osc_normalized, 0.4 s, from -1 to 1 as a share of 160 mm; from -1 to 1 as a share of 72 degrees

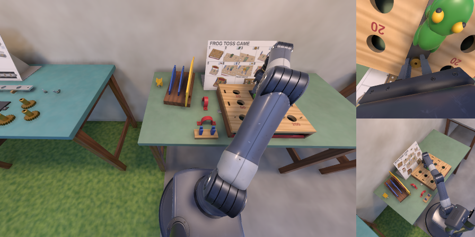R 584 -315 89, 0 -1 -100, -63 78 -1, 26. Base. Head 0 53. Camera 15 152 561, 60 0 -80, 0 -100 0

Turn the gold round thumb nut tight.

[0.001, 0.000, 0.000, 0.006, 0.002, -0.581, 0.99, 0.000, 0.000, 0.000, 0.000, 0.000]
